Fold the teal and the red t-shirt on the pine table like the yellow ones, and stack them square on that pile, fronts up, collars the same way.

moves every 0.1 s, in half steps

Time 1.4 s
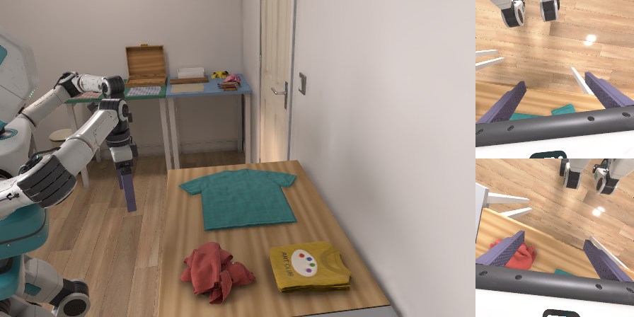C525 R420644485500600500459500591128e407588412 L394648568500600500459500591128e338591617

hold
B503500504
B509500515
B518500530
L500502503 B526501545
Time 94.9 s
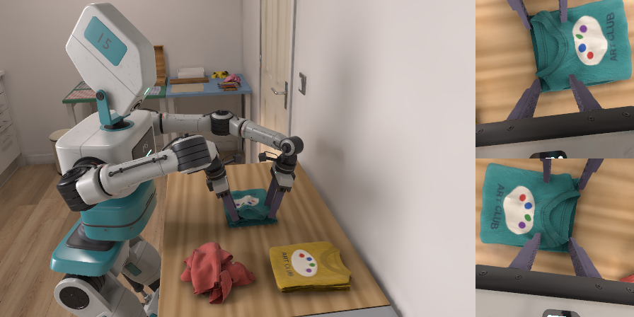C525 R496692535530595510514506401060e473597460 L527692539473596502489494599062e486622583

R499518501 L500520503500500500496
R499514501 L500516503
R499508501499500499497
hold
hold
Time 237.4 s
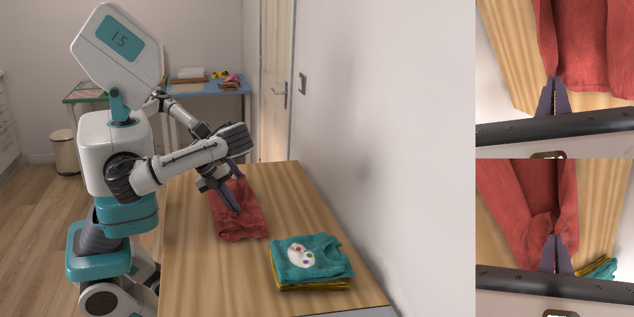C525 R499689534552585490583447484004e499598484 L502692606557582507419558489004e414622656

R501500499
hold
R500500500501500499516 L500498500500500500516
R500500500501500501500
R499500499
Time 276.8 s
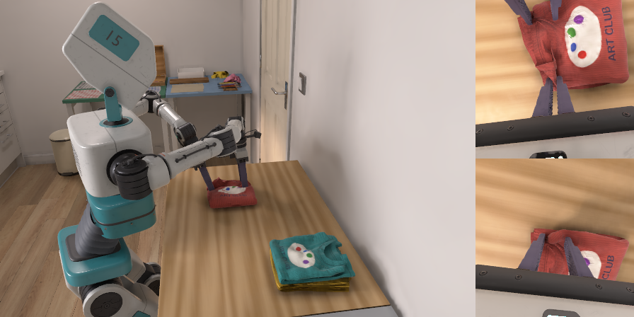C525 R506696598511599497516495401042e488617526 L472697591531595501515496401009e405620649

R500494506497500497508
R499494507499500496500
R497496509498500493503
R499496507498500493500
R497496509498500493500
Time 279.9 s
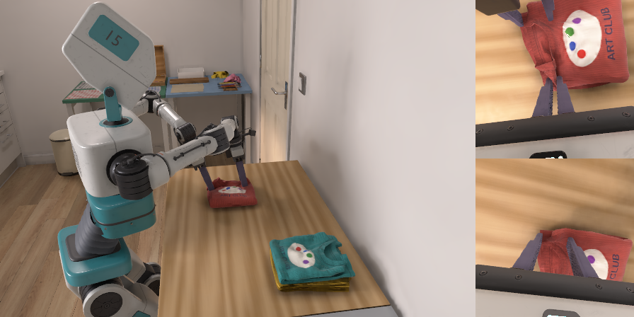C525 R505697602520598494515491401053e482618532 L472697591532595501515496401009e405620649

R503508494499502499500
R503508494497502500496
R503508494
R501508493497500500496 L500510497
R501508493
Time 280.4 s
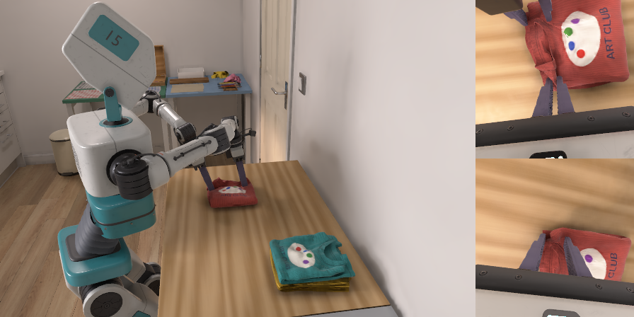C525 R506697601520598494514491401040e482618531 L472697591532595501515496401009e405620649

R501508493497500500496
R501508493
R501508493497500500495
R503508491
R503508491497500500496
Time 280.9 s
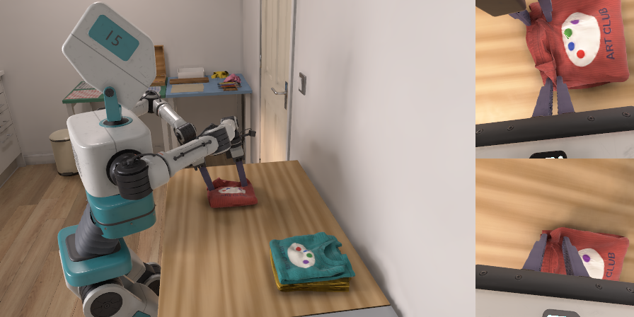C525 R506697600520598493514490401034e483618531 L472697591532595501515496401009e405620649

hold
R503510494497500500495
R501510493
R501510493496502499495
R503510491
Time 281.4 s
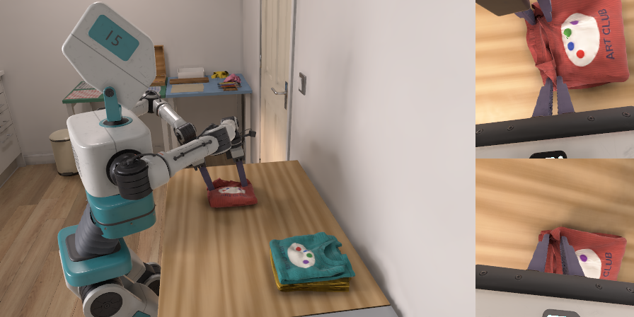C525 R506697599521597492514489402024e483618531 L472697591532595501515496401009e405620649

R501510493497500500495
R503510491496500501500
R501510493496500501495
R501510493497500500500
R501508493497500500491
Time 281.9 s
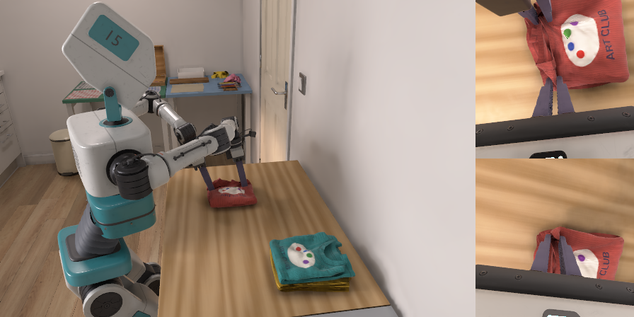C525 R506697597521597490514487402018e483618531 L472697591532595501515496401009e405620649

R501508496497502500491
R501510499497502500495
R500510497500500500495
hold
hold
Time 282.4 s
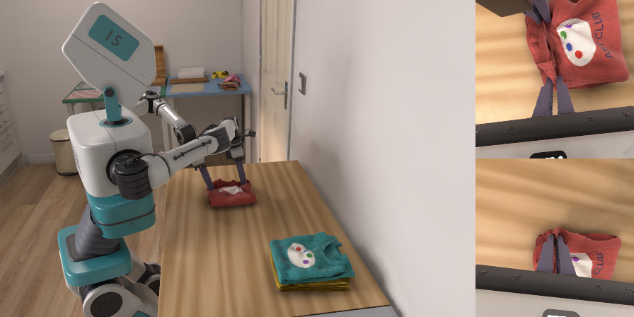C525 R506697597521597490513487402007e483618531 L472697591532595501515496401009e405620649

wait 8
R501502501500500500500
hold
hold
R501504499
R500502500
hold
R501502501
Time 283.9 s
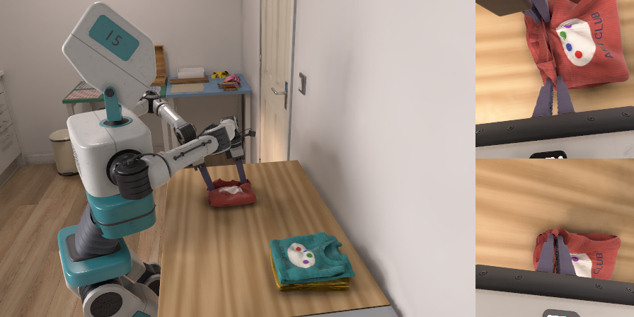C525 R506697597521597490513487402006e483617531 L472697591532595501515496401009e405620649

hold
hold
R500500500
hold
R501502501
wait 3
R501502499500500500506
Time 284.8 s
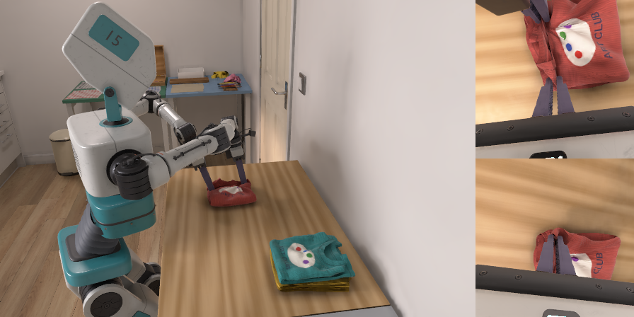C525 R506697598521597489513487402006e483617531 L472697591532595501515496401009e405620649

hold
R501502501
hold
hold
hold
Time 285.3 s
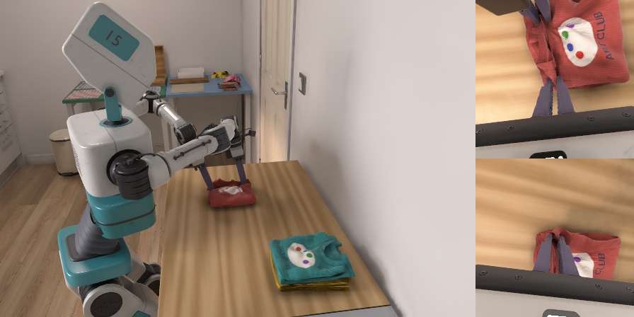C525 R506697598521597489513487402013e482617531 L472697591532595501515496401009e405620649

R501504499
R501510499
R501512499499500501505
R501510501
R500510503499500501504
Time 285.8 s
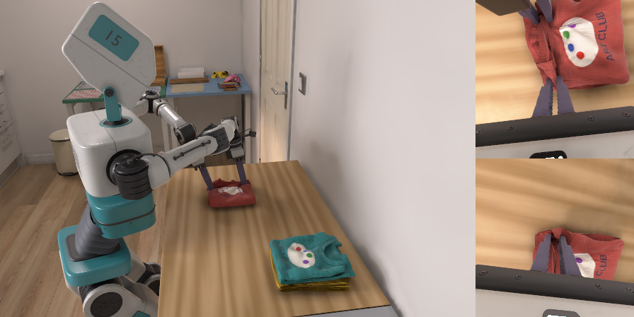C525 R506697598521597489513486402021e482618532 L472697591532595501515496401009e405620649

R499508504
R500508506500500500504
R499508507
R499508507500500500505
hold
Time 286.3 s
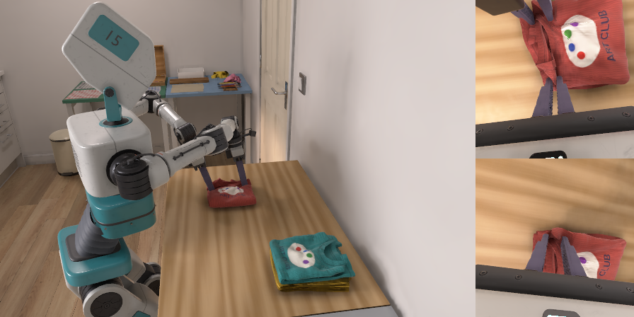C525 R506697599521597489513486402028e481619533 L472697591532595501515496401009e405620649

R499508504
R499508504e500516503
Re500526500
Re501524499
R500508503500500500504e503530497 Le503504500
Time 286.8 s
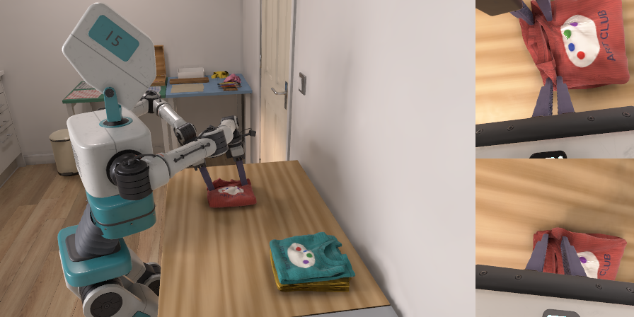C525 R506697599521597489513486402028e480621533 L472697591532595501515496401009e405620649

Re503534494
R500508503
R500508506
R499508507e493512502
R497502506e497510500
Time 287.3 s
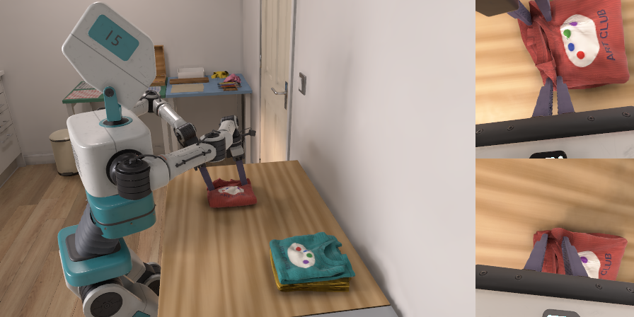C525 R506697600521597489513486402031e480625533 L472697591532595501515496401009e405620649

R497494503503498500515
R497486503504498499500 L499508499
R499484504506500497512
R497486509504500499500
R497490511504500499507
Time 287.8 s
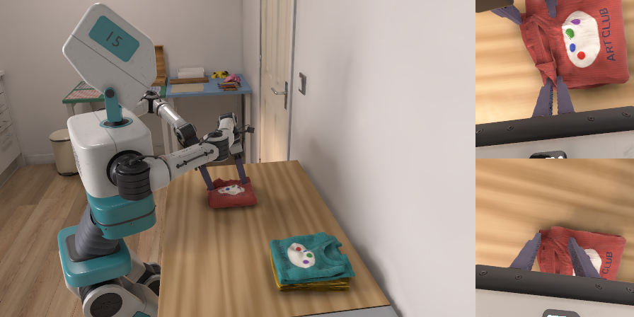C525 R505694601522597492513489401065e483624531 L472697591531595501515496401009e405620649

R496496513
R497500511503498500500
R500502508501498499500
R501502504501500499500
R500502503
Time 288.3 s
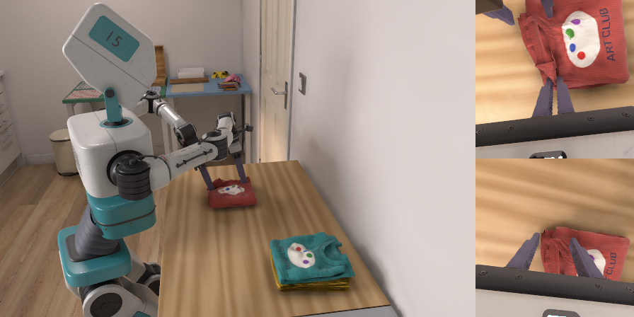C525 R505693603523597495514491401065e482624532 L472697591532595501515496401009e405620649

hold
hold
R500506500
R501510499500500503500
R501512499
R503514497500500503500
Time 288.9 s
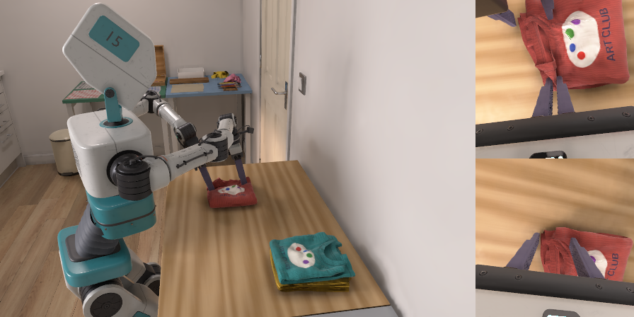C525 R505695603522597495514491401065e482625532 L472697591531595501515496401009e405620649

R501512499500500503500
R503510500500500503500
hold
R500504500
hold
R501502499
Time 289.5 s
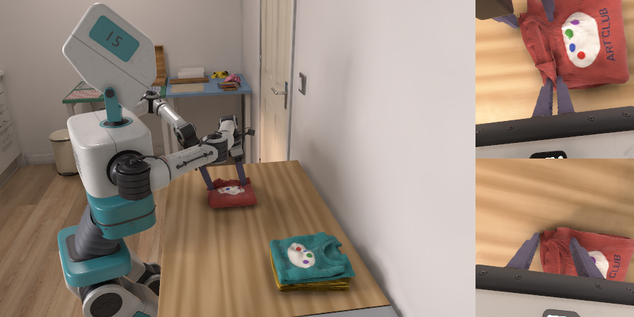C525 R505697603520598495514492401065e482626532 L472697591532595501515496401009e405620649

hold
hold
R501504501
R503506500
hold
R503506500
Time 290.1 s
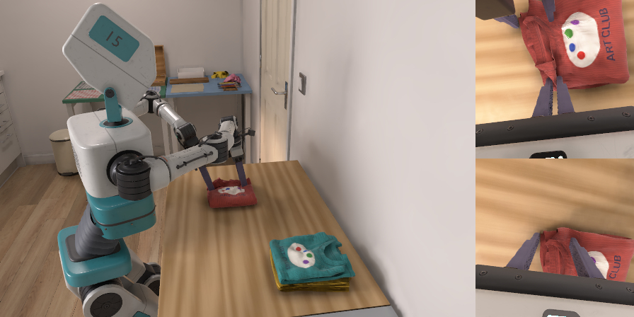C525 R505697603520598495514492401065e482626532 L472697591532595501515496401009e405620649

hold
R500506500
R501506499
R503508500
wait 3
R503506500501500501497
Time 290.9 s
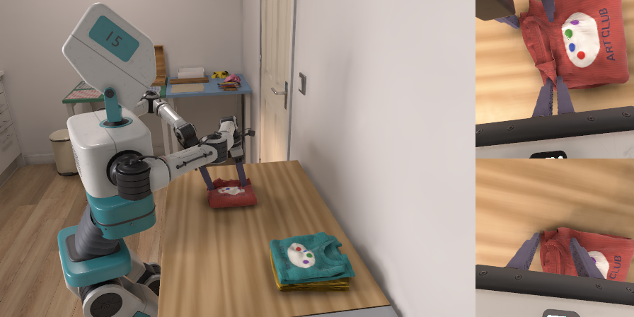C525 R505698603520598494514491401065e481626532 L472697591532595501515496401009e405620649

hold
R503508500
hold
hold
hold
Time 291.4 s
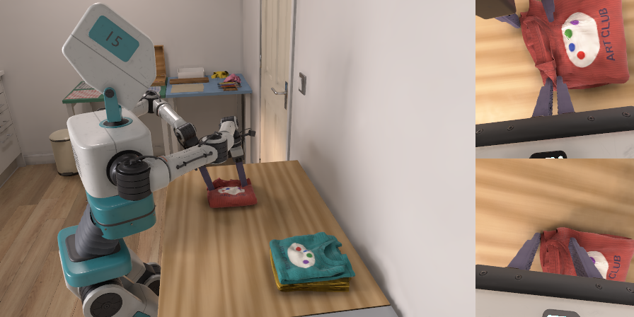C525 R505698602520598494514491401062e481626532 L472697591532595501515496401009e405620649

R501506501501498499497
R501506499
R501508499501500501496
R501508499
R501508499501500501496
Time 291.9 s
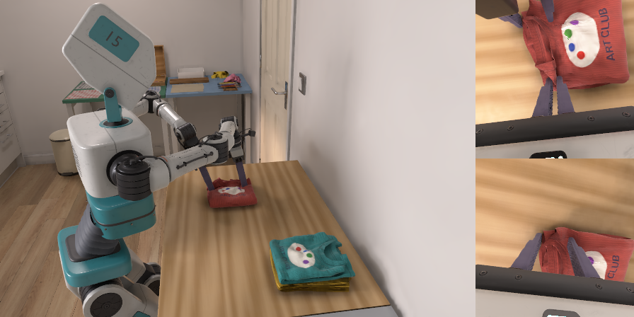C525 R505698602520598494514491401056e482626532 L472697591532595501515496401009e405620649

R503508497
R501508499500500500496
R503508497
R501508499500500500496
R501506496
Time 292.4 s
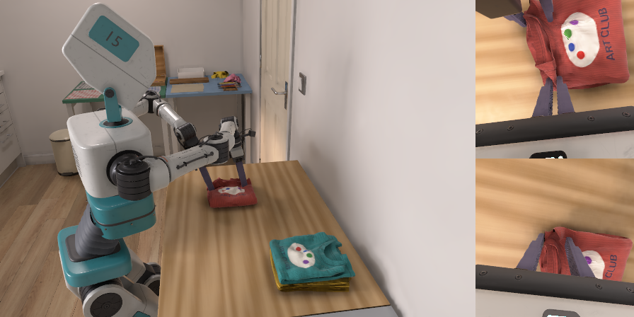C525 R505698601520598493514490402046e483626531 L472697591532595501515496401009e405620649

R501508499500500500495
R503508497
R501508499500500500496
R501508496
R501508496500500500496
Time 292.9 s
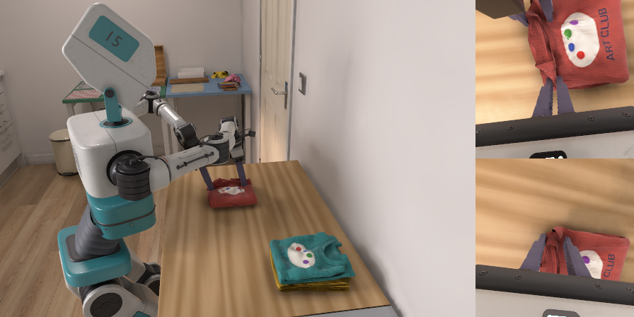C525 R506698600521598492514489402038e483626531 L472697591532595501515496401009e405620649

R501508496497500500500
R501508499497500500496
R501508496497502500500
R501508496497502500495
hold
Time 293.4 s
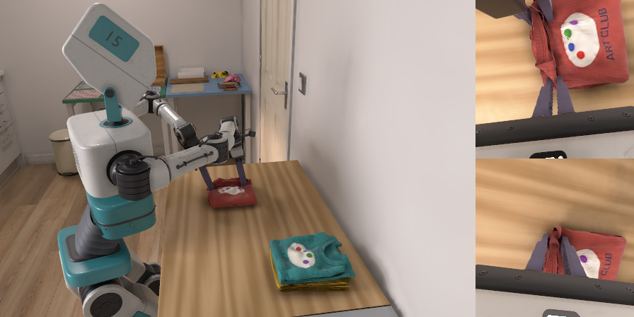C525 R506698598521597489513486402028e482626532 L472697591532595501515496401009e405620649

R501508499497500500495
R501508496
R501508496497500500495
R501506496
R500506497500500500495
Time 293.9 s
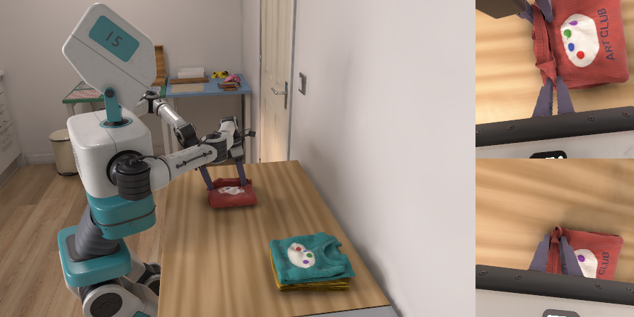C525 R506697598521597486513483402022e481626533 L472697591532595501515496401009e405620649

R501506496
R501508496500500500490
R501508496500500500491
R501508496500500500493
R501508496499500501493
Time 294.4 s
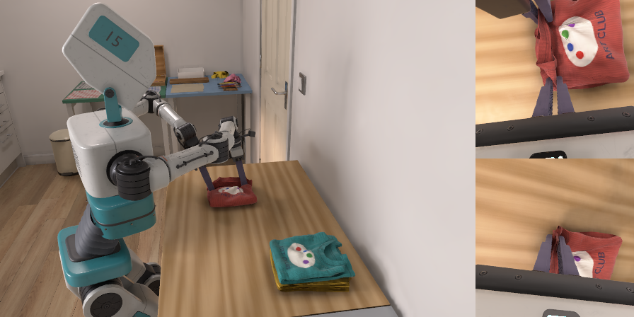C525 R506697597522597487513484402013e483626531 L472697591532595501515496401009e405620649

R500508494499502501494
R501508496
R501508496
R501510499501500501494
R501510499501500501494
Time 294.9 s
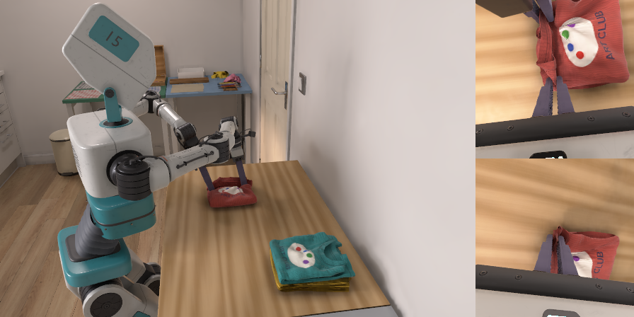C525 R506697596522597486512484402011e483626531 L472697591532595501515496401009e405620649

R501508499500500500494
hold
R500510500499500501495
R500510500499500501495
R500510500500500500495
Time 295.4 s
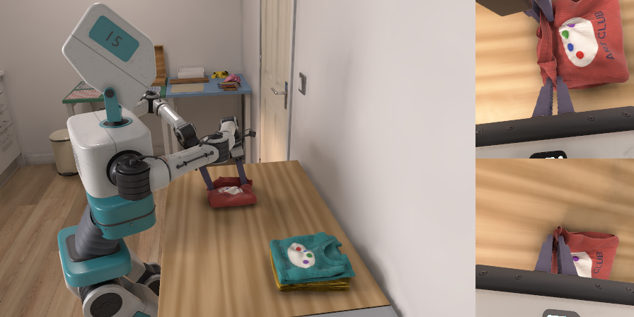C525 R506697596521597486512483402010e483626531 L472697591532595501515496401009e405620649

hold
hold
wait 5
R500504500501500501500 L499504499
R500498497 L500498497
R500492497503498503500 L500492497
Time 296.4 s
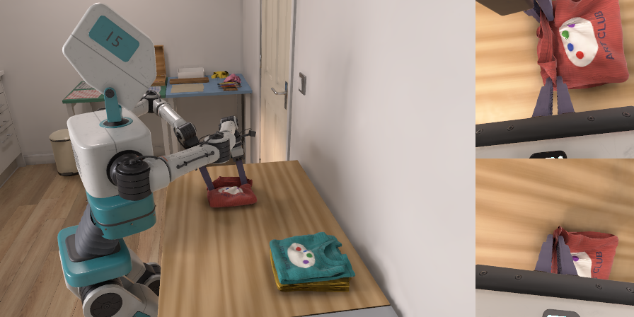C525 R506696596522597487512484402010e484625530 L472697591531595501515496401009e405620649

R500488497 L501484496501502501500
R501484496503500503500 L500480494
R501480496 L500478494
R501476493503500503500 L501476493
R503474491503500503500 L501474490
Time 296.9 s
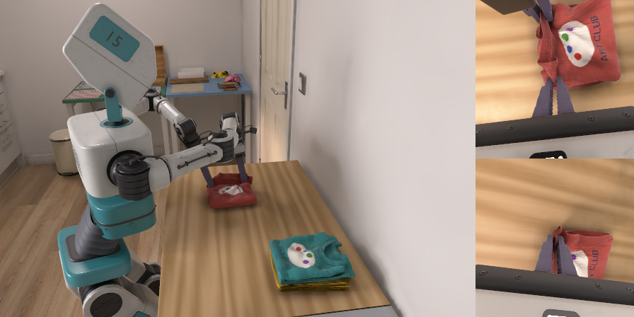C525 R506692595520597489513486402009e487623527 L472691589531595501514497401009e406617648

R501470490503500503500 L503472489
R500468489503498503500 L503470489
R504464484504498504500 L504464484501500501500
R505462480506500506500 L504460479
R507458473506500506500 L504458473501498501500
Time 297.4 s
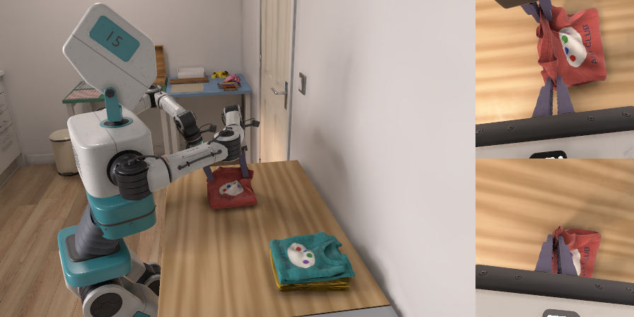C525 R507682591517598494514491401009e493618520 L473682585530595502514497401009e410612646

R507456470506498506500 L505456472503498500500e528464477
R507456467506498506500 L507456470
R507458467507500507500 L507458470503500500500
R505460469506500508500 L505460469503500503500
R507460467504500507500 L507462467503498503500
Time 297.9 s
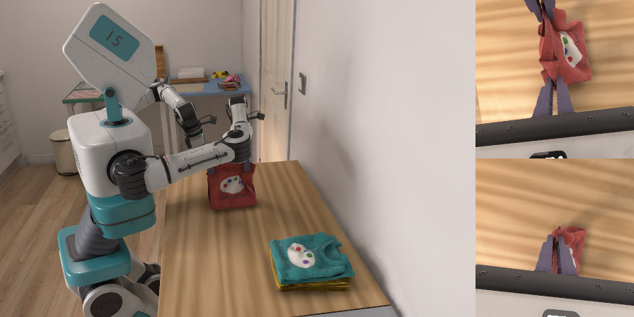C525 R509670582511599500515498401009e500613508 L474670577530595505515500401009e417604639

R507464467506500506500 L507464467504498501500
R507466467506500506500 L505466469504500501500
R508466469506500506500 L504466470504500501500
R507466470506500506500 L505466472503500503500
R505468474504500504500 L507466476503500503500
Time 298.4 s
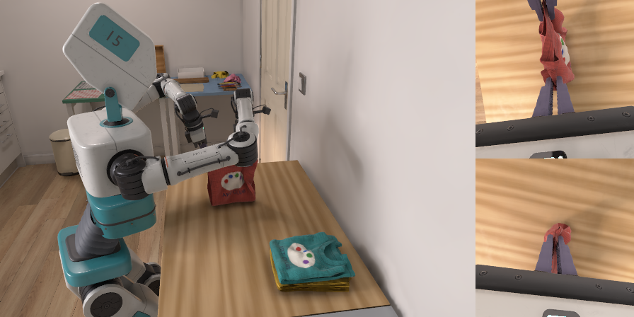C525 R510661573506600506515505401009e504610496 L475661569528596508515504401009e424597631

R505468477504502504500 L504468479503500503500
R504468479 L504468482504500501500
R505468480503500503500 L504470482
R505470483503500503500 L503472483501500501500
R504472484503502503500 L504472484503500503500
